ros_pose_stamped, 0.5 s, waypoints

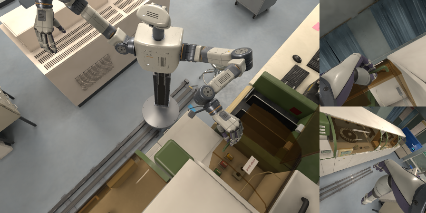R 353 -399 1723, 0 0 -100, 100 0 0, 96, tips 15 -12 123, 21 106 124, 4 106 125, -13 107 122, -28 104 102. L 654 409 1596, 52 42 -75, -43 -63 -65, 0, tips 16 -42 123, 21 -54 124, 4 -50 124, -12 -51 121, -28 -57 109. Base. Camera 886 158 2374, -40 -8 -91, -17 99 -1
right_pose: {position: {x: 0.3527, y: -0.3990, z: 1.7228}, orientation: {x: -0.707, y: -0.707, z: 0.000, w: 0.000}}
right_gripper: {position: 0.0960}
right_thumb: {thumb_x: 0.0149, thumb_y: -0.0120, thumb_z: 0.1231}
right_index: {index_x: 0.0211, index_y: 0.1056, index_z: 0.1242}
right_middle: {middle_x: 0.0039, middle_y: 0.1063, middle_z: 0.1253}
right_ring: {ring_x: -0.0126, ring_y: 0.1067, ring_z: 0.1216}
right_little: {little_x: -0.0281, little_y: 0.1044, little_z: 0.1022}
left_pose: {position: {x: 0.6539, y: 0.4089, z: 1.5957}, orientation: {x: -0.882, y: 0.309, z: -0.188, w: 0.301}}
left_gripper: {position: 0.0000}
left_thumb: {thumb_x: 0.0158, thumb_y: -0.0419, thumb_z: 0.1229}
left_index: {index_x: 0.0213, index_y: -0.0544, index_z: 0.1245}
left_middle: {middle_x: 0.0040, middle_y: -0.0498, middle_z: 0.1241}
left_ring: {ring_x: -0.0120, ring_y: -0.0510, ring_z: 0.1210}
left_little: {little_x: -0.0281, little_y: -0.0566, little_z: 0.1086}
base: {forward: 0.0000, left: 0.0000, turn_left: 0.000}

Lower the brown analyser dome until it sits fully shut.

right_pose: {position: {x: 0.3522, y: -0.4007, z: 1.7225}, orientation: {x: -0.707, y: -0.707, z: 0.000, w: 0.000}}
left_pose: {position: {x: 0.6990, y: 0.4754, z: 1.6828}, orientation: {x: -0.882, y: 0.304, z: -0.185, w: 0.310}}
left_thumb: {thumb_x: 0.0186, thumb_y: -0.0656, thumb_z: 0.1115}
left_index: {index_x: 0.0203, index_y: -0.0413, index_z: 0.1194}
left_middle: {middle_x: 0.0045, middle_y: -0.0465, middle_z: 0.1227}
left_ring: {ring_x: -0.0115, ring_y: -0.0502, ring_z: 0.1203}
left_little: {little_x: -0.0260, little_y: -0.0534, little_z: 0.1085}
